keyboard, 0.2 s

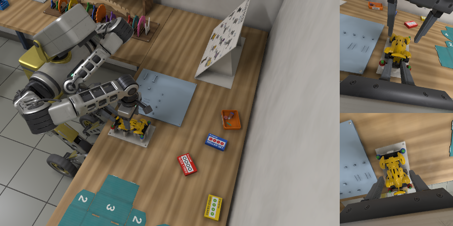R -105 929 620, 1 100 0, -35 0 -94, 68. L -184 959 654, 76 59 -27, -34 0 -94, 23. Base. Camera 1034, 4 82 58, 100 -5 0

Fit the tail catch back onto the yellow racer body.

R> a20 r24 s18 k1 l2 L> s1 x22
